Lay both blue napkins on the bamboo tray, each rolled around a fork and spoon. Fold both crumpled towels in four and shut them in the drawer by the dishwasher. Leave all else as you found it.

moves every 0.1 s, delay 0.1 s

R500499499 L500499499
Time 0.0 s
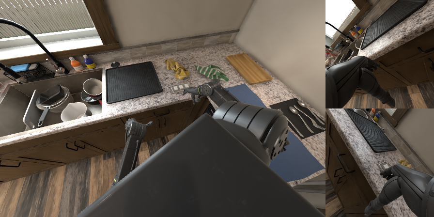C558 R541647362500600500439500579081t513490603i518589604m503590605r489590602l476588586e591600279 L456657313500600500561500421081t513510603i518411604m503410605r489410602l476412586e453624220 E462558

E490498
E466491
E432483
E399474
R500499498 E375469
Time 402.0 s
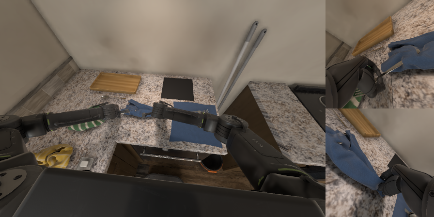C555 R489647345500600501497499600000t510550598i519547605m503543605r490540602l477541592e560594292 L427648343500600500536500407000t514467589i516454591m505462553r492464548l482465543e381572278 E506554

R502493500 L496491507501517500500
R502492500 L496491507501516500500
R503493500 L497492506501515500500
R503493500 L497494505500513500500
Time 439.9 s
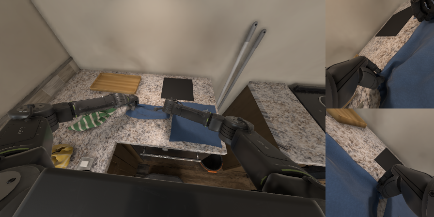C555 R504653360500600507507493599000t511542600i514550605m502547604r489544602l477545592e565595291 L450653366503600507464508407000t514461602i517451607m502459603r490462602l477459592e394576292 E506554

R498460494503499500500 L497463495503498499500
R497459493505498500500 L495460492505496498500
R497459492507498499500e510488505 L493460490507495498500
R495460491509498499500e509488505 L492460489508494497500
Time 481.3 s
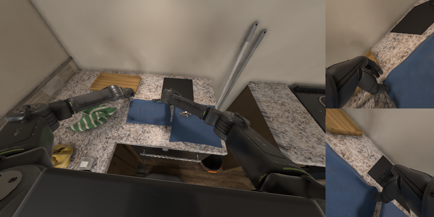C555 R503642369501599511504489599026t512520605i517559606m503559606r489559602l477561592e561591294 L441643375502599511481511402026t512480605i517441605m503441605r489441603l476439591e393576291 E506554

R541476476502497500500e551493487 L457486490501501500500
R539485478502497501500e545494485 L459492491
R530491482 L468496493
R518496489501499500500 L481498495
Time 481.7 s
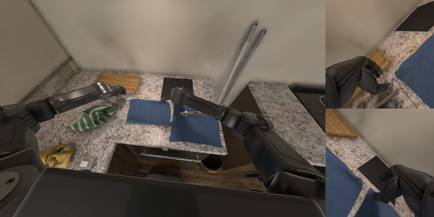C555 R514633363500599514501486599026t512520605i517559606m503559606r489559602l477561592e578589290 L428637373502599511480512403026t512480605i517441605m503441605r489441603l476439591e385570285 E506554

hold
R503500498
hold
L501499499
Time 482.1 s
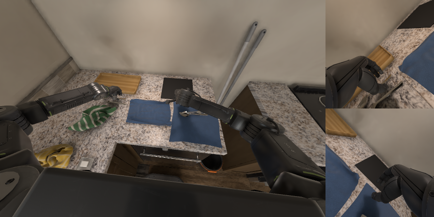C555 R519632360500599515500485599026t512520605i517559606m503559606r489559602l477561592e582589288 L423637372502599511480512403026t512480605i517441605m503441605r489441603l476439591e384569283 E506554

Rt500501500i500499500m500498500r500498500l500499500 Lt500499500i500502500m500501500r500501500l500501500
R498500495 L505499494
R494503490499500500500t500503500i500498500m500498500 L510499488t500497500i500502500m500502500r500503500l500502500
R488507483498500500500t501504499i500498499m500499499r500497500l500497500 L518501479498499500500t500496499i500502499r500503500l500503500
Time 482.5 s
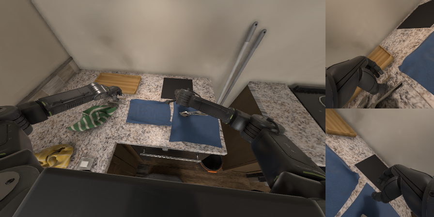C555 R518632360500599515500485599024t512521605i517558606m503557606r489558602l477560592e583589288 L424637372502599511480512403024t513479605i517442605m503442605r489442603l476440591e383569283 E506554

R483510476497500500500t501512497i500493499m500497499r500496500l500495500 L523502472t501488497i500506499m500503499r500504500l500504500
R480513472497501500500t500503500i500496500m500496500l500497500 L527504468497499500500t500497500i500504500m500504500
R479515471496501501500t501508498i500496499m500497499l500497500 L528506467497499501500t501493498i500503499m500502499r500502500l501503500
R481518471496501500500t500495501i500501500m500500501r500499500 L528508467497498501500t499505501i500499500m500500501l501501500
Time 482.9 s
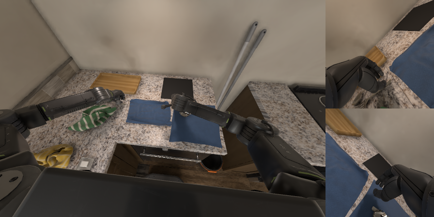C555 R513636352500599512501488599013t513528603i517553605m503554605r489554602l477556592e580592287 L431638363502600509481509402013t513472604i517447605m503446605r489446603l476444591e382570280 E506554

R481518472496501500500t500503499i500497499m500499499e488511498 L528510468497498501500t500498500i500502500m500501500
R482520471496502500500t501512496i500493498m500496499 L528514467497498500500t501488496i500507498m500504499
R482521471496502500500t500497501i500502501m501500500 L528518468t500502501i500499501m500501500
R486523476496502501500t500504499i500499500m500498500 L522522473498499500500t500505501i500498501m500501500
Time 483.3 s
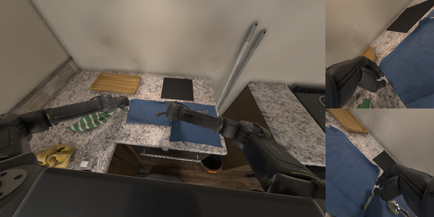C555 R506642343500600507502493600003t514534602i517548603m503552604r489554602l477555592e576596286 L440642352501600506483506402004t513466602i517451604m503448605r489446603l477445591e382573279 E506554

R491524483t499491503i500505502m500501501 L515524481499499500500m500499501
R496523491i500502501 L508523490
R499519496 L504520496e506508504
R500513498 L502513499
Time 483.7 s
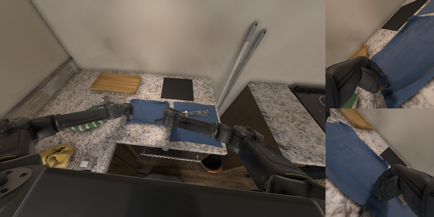C555 R503650338500600504504496600012t513528604i517552605m503552605r489553602l477555592e573600284 L445650347501600505484505401014t513474604i517447605m503447605r489446603l477445591e384578279 E506554

hold
R501502499500500500500
hold
hold
hold
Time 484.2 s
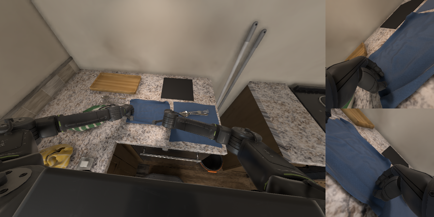C555 R503653338500600504504496600014t513526604i518553606m503552605r489553602l477555592e572602283 L445653347501600505484505401015t513474604i517447605m503447606r489446603l477445591e385578280 E506554

hold
R501500499 L501501499
R501501499
R501502499 L501502498
R501502499 L500502499
R501502499 L500503499
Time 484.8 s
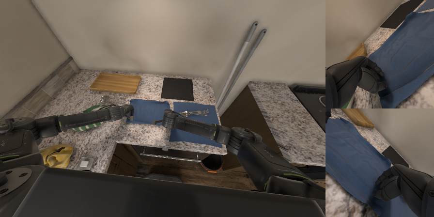C555 R503653338500600504504496600014t513526604i518553606m503552605r489553602l477555592e572602283 L445653347501600505484505401015t513474604i517447605m503447606r489446603l477445591e385579280 E506554

L501503499
R501502499 L501503499t499500501
Rt500499500
hold
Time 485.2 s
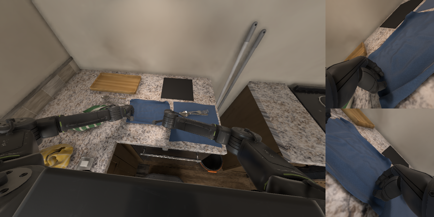C555 R503653338500600504504496600013t513527604i518553606m503552605r489553602l477555592e572602283 L445654347501600505484505401014t513474604i517447605m503447606r489446603l477445591e386579281 E506554

hold
Rt500498501
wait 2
Rt500496500i500501499m500502500r500501500l500502500 Lt500502500i500499500m500499500r500499500l500499500
R500502499t500495500i500502500r500502500 L500502499500500500500t500504500i500498500m500498500
R500501498i500501500r500501500 L500501498499500500500i500499500m500499500
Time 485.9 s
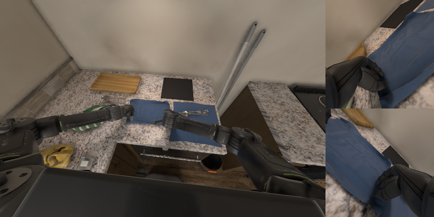C555 R503653338500600504504496600014t513527604i518553605m503553605r489554602l477555592e572602283 L445654347501600504484504401014t512474604i517447605m503447606r489446603l477444591e386579281 E506554

R500501497499500500500t500492501i500503500m500503500r500503500l500503500 L500500497t500507501i500497500m500497500r500497500l500497500
R501500496i500502500 L500500496499500501500t500506501i500498500m500499500r500498500l500498500
R501501495498500499500t500490501i500504500m500504500r500504500l500504500 L500500495499500501500t500510501i500496500m500496500r500496500l500496500
R501501495i500502500m500502500r500502500l500502500 L500500495t500507501i500499500m500499500r500499500l500499500
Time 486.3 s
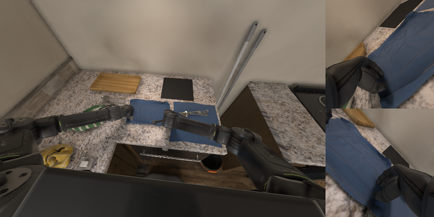C555 R503653337500600503504497600021t512522604i518556605m503556605r489557602l477558592e572602283 L445653346500600503484503401020t513477604i517444605m503444606r489444603l477442591e385579280 E506554

R501501495t500490500i500504500m500504500r500504500l500504500 L500500496499500500500t500510500i500496500m500495500r500496500l500496500
R501501496t501493500i500502500m500502500r500502500l500502500 L500501496t500506500i500499500m500499500r500499500l500499500
R501501496t501492500i500504500m500504500r500504500l500504500 L500501496499500500500t500508499i500495500m500495500r500495500l500495500
R501501496499500500500i500503500 L500501496t500504500i500498500m500498500r500498500l500498500
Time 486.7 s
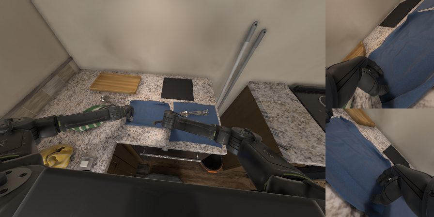C555 R503653336500600502504498600033t513515604i518559605m503560605r489560602l477562592e572602283 L444653345500600502484502401031t512484605i518441605m503441606r489441603l477439591e385578280 E506554

R500501495t500493500i500504500m500504500r500504500l500504500 L500501496t501507500i500495500m500495500r500495500l500495500
R500501495t500495500i500503500m500503500 L500501496t501505500i500497500r500497500l500497500
R500502495t500495500i500504500m500504500r500504500l500504500 L500502495t501507500i500495500m501493500r500495500l500495500
R501502496m500503500 Lt500505500i500498500r500498499l500498500
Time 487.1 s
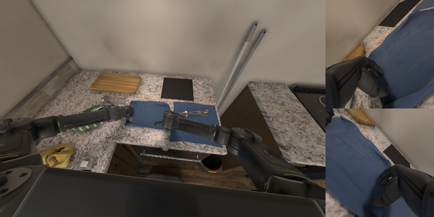C555 R502653335500600501504499600042t513509604i518564605m503564605r489564602l477566592e572602283 L444654344500600501484501401039t513488604i518437605m503437605r489436603l477434592e385578280 E506554

R501501496t500496500i500504500m500504500r500504500l500504499 L500501495t500508500i500495500m501492500r500496500l500496500
R501502496 Lt500506500m500495500r500498500l500498500
R501502496t500495500i500504500m500504500r500504500l500504500 L500502496t500509500i500493500m500493500r500496500l500497500
R501502495 L500502496i500497500l500497500
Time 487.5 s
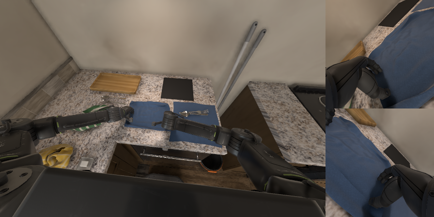C555 R502654335500600501504499600048t513507604i518568605m503568605r489569602l477570591e572602282 L444654343500600501484501401049t513492604i518432605m504430605r489432602l477431592e384578279 E506554

R501502495t501495500i500504500m500505500r500504500 L500502495t500508500i500496500m500494500r500496500l500495500
R501502495r500502500l500501500 L500502495t501507499m499494499r500496500l500496500
R501502496t501494499i500504500m500507500r500503500l501501500 L500502495t501507499i500497500m499494499r500496500l501499500
R501502496i500502500l500503500 Lt501507499i500496500r500496500l501499500
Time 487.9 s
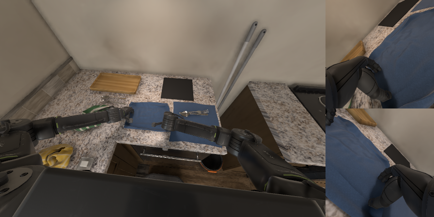C555 R502654333500600500504500600055t513505604i518572605m503572605r489572602l477573592e572603282 L444654342500600501484501401060t513498604i518428605m503423605r489428602l477425592e384578279 E506554

R501501496t500493499i500504500m500508500r500504500l500504499 L500501496i500495500m500501501r500497500l500498499
R501501496t500495500 L500502496t500505500i500494500m500501501r500496500l500496499
R501502496t500494500i500505500m500508500r500504500l500504498 L500502496t500504500i500493499l500497499
R501502496 L500502496t499503500i500494499m500499500r500496500l499495498
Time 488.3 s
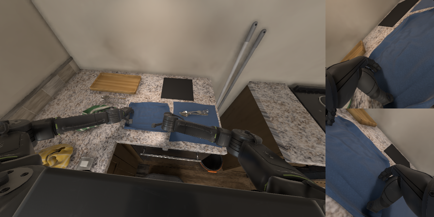C555 R502654333500600501504499600066t513498604i518576605m503578605r489576602l477577591e573603282 L444654342500600502484502401069t513504603i518423606m503421605r489423602l477424591e384578278 E506554

R501502496t500495500i500504500m500507500r501504500l500504498 L500502495i500498500m500499500
R501501496 L500502495m500498500r500497500l500497499
R501502496t499496500i500503500m501507500r500504500l499506498 L500502495t500503501i500499501m501496501r500497500l500496498
Ri500503500m501507500 L500502496t500502500i500500501r500498500l500497499
